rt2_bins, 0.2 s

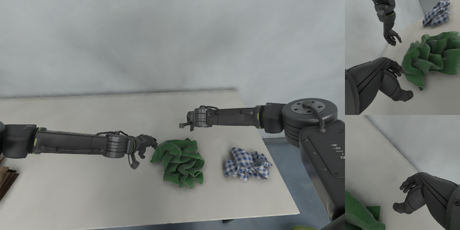R 600 -89 887, 2 0 -100, 99 12 2, 36, tips 13 16 104, 18 65 105, 3 65 105, -11 66 102, -23 68 92. L 454 101 893, 4 -4 -100, -73 68 -5, 48, tips 12 -9 104, 18 -70 105, 3 -70 105, -11 -70 102, -23 -71 92. Base. Head 0 49. Camera 133 0 1501, 66 0 -75, 0 -100 0

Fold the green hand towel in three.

0 129 134 106 128 135 120 133 128 126 128 128 128 128 128 128 128 128 128 128 128 127 128 125 121 109 128 129 122 107 128 128 128 128 128 128 128 129 127 128 128 128 128 128 128 128 128 128 128 128
